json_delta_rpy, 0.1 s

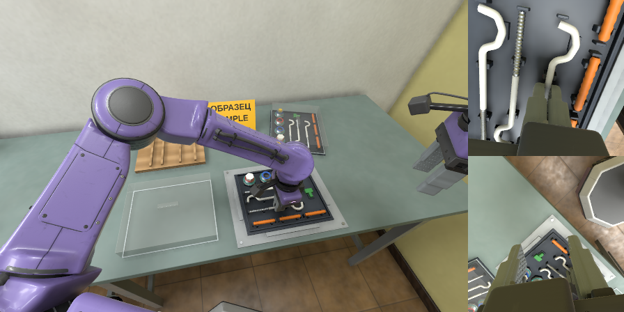R 440 -299 1110, 0 0 -100, -98 20 0, 50. L 448 -50 878, 0 0 -100, -92 -39 0, 6. Base. Camera 126 17 1433, 65 15 -74, 22 -98 0

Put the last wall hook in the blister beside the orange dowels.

{"left": {"grip": 0.17}}
